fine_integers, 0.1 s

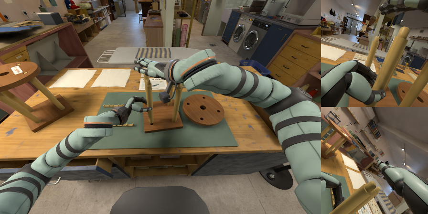R 474 28 280, 36 30 -88, 68 56 47, 25, tips 46 87 62, 23 120 81, 3 129 86. L 452 39 176, 24 -87 -42, -97 -25 -2, 19, tips 14 -23 104, 18 -54 105, 3 -54 105. Camera 145 -2 511, 66 -2 -75, -2 -100 0
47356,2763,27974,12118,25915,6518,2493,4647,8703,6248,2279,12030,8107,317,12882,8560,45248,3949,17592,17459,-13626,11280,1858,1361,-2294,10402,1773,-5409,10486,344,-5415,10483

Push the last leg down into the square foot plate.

47346,5000,26410,12109,25924,6512,2482,4620,8668,6330,2293,12087,8179,320,12889,8553,45260,4042,16973,17343,-13637,11470,395,1461,-3673,10010,1765,-4546,10227,360,-4954,10319
